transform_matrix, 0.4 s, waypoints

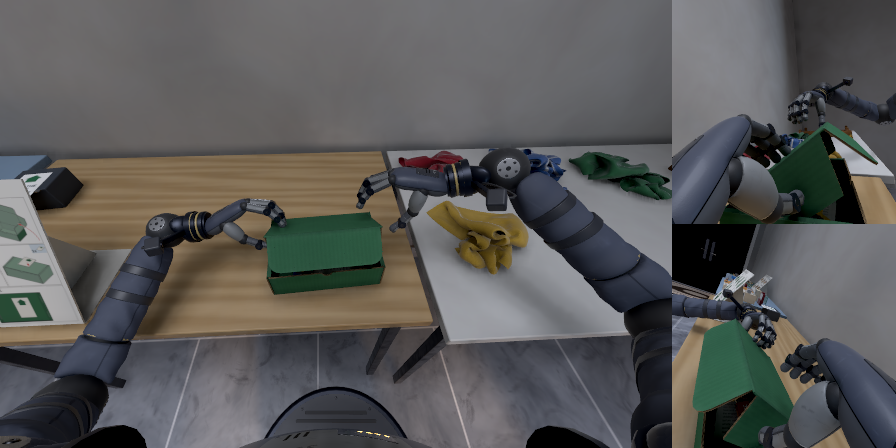R 467 -86 948, -10 53 -84, 37 81 46, 68, tips 15 5 124, 21 89 125, 4 88 125, -12 89 122, -27 91 108. L 454 134 901, -20 -86 -48, -49 51 -71, 42, tips 14 -18 124, 21 -76 125, 4 -75 125, -13 -76 122, -28 -77 109. Base. Head 0 49. Camera 128 0 1303, 66 0 -75, 0 -100 0
right matrix: -0.924 0.368 -0.103 0.467 0.262 0.806 0.530 -0.086 0.278 0.463 -0.842 0.948; gripper: 0.068; thumb: 0.015 0.005 0.124; index: 0.021 0.089 0.125; middle: 0.004 0.088 0.125; ring: -0.012 0.089 0.122; little: -0.027 0.091 0.108
left matrix: -0.847 -0.493 -0.197 0.454 -0.096 0.507 -0.856 0.134 0.523 -0.707 -0.477 0.901; gripper: 0.042; thumb: 0.014 -0.018 0.124; index: 0.021 -0.076 0.125; middle: 0.004 -0.075 0.125; ring: -0.013 -0.076 0.122; little: -0.028 -0.077 0.109
base: 0.000 0.000 0.000
head: 0.001 0.849

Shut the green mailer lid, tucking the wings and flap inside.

right matrix: -0.904 0.424 0.057 0.456 0.420 0.854 0.306 -0.081 0.081 0.301 -0.950 0.969; thumb: 0.014 0.006 0.125; little: -0.028 0.091 0.109
left matrix: -0.847 -0.493 -0.197 0.454 -0.096 0.507 -0.857 0.133 0.522 -0.707 -0.477 0.901; gripper: 0.040; thumb: 0.015 -0.019 0.124; index: 0.021 -0.074 0.125
